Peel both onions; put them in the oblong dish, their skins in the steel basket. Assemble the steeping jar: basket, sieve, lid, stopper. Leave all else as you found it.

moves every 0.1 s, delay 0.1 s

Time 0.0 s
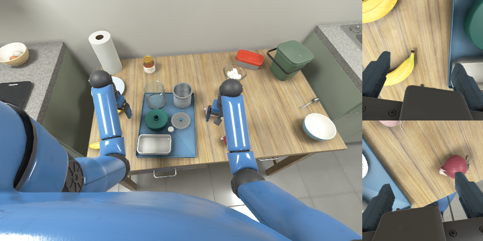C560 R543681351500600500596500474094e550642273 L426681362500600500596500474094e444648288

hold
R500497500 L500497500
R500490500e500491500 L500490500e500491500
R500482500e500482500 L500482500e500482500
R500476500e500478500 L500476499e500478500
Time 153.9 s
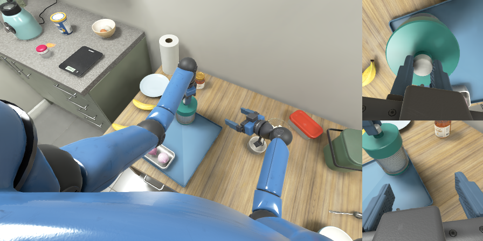C560 R562680360449549570581500559094e560651246 L506687386500600500545501411028e474632313

hold
hold
hold
L500510499
L500508499
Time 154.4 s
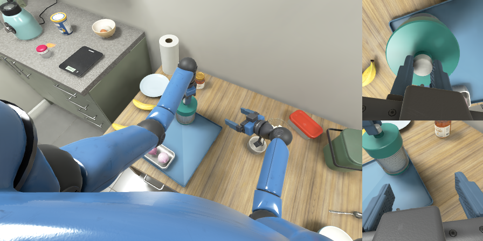C560 R562680360449549570581500559094e560652246 L506687386500600500545501411028e474632313

L500505500
L500503499500500500518
hold
hold
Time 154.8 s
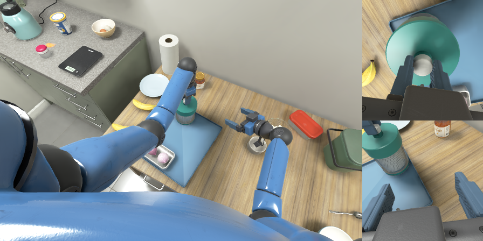C560 R562681359449549570581500559094e560651245 L505687385500600500545501411028e473633312

L500502500
hold
L500499500
L500498499
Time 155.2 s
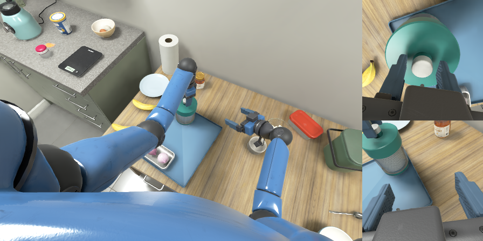C560 R562681359448550570581500559094e560651245 L505688385500600500545500411046e473633311

L500492499
L500484499
L498475498
L495469495500500500507
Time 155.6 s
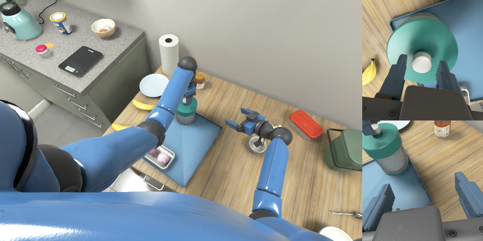C560 R562681359448549570581500559094e560651245 L505683384500600500545500411046e473633311

L486471485501500499500
L476477474504500498515
L470482468509500497500
L469484467513500496519
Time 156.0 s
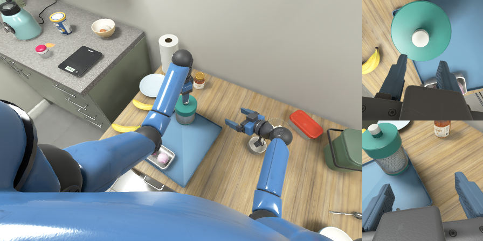C560 R562681359448549570581500559094e560651244 L498671376502600506545504411056e467641301

L471486469512500496500
L474488473510500497500
L481492480507500498500
L487495487505500499500
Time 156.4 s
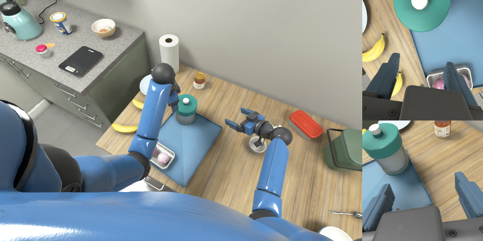C560 R562680359448549570581500559094e560651245 L486665364508597523546517413068e459649285

L494498494
L498500499500500500503
hold
L500500500
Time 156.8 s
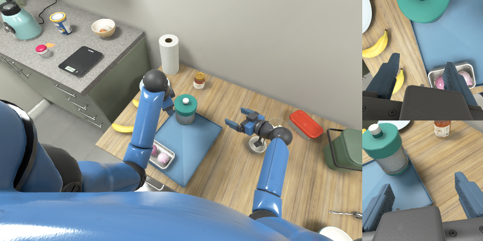C560 R562681359448549570581500559094e560651245 L484664362508596526546519413068e457650282

hold
hold
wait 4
L500501500
hold
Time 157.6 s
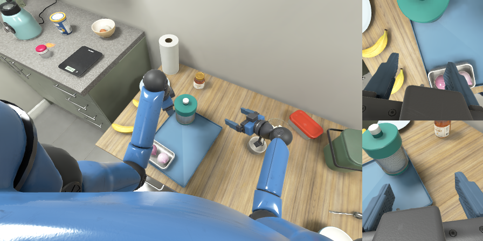C560 R562681359448549570581500559094e560651245 L484664362508596525546519413071e457650282

L500500500
hold
hold
hold
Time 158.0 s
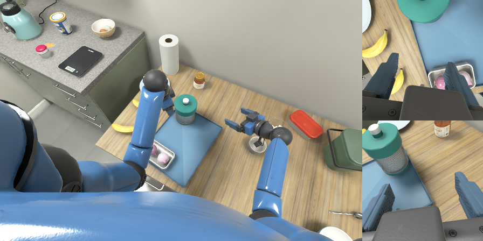C560 R562681359448549570581500559094e560651245 L484664362508596525546519413071e458650282

hold
hold
hold
hold
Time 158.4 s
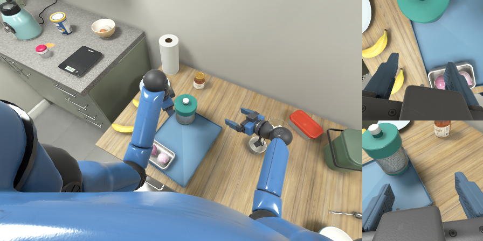C560 R562681359449549570581500559094e560651245 L484664362508596525546519413071e458650282

done
